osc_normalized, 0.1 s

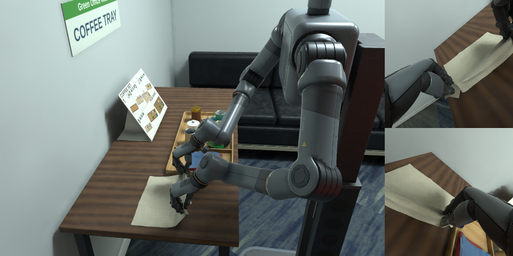R 480 0 85, 0 2 -100, 100 4 0, 0, tips 16 38 124, 24 52 125, 6 53 125, -13 48 121. L 439 207 91, 0 -2 -100, -100 -4 1, 0, tips 16 -39 125, 24 -55 125, 6 -53 125, -13 -47 121. Base. Camera 260 1018 868, 15 -86 -49, -99 -16 -2

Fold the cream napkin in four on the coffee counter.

[-0.017, 0.001, -0.030, 0.000, 0.000, 0.000, 1.00, 0.000, 0.000, 0.000, 0.000, 0.000, 0.000, 0.000, 0.000, 0.000, 0.000, 0.000, 0.000, -0.019, -0.005, -0.038, 0.000, 0.000, 0.000, 1.00, 0.000, 0.000, 0.000, 0.000, 0.000, 0.000, 0.000, 0.000, 0.000, 0.000, 0.000, 0.000, 0.000, 0.000, 0.000]
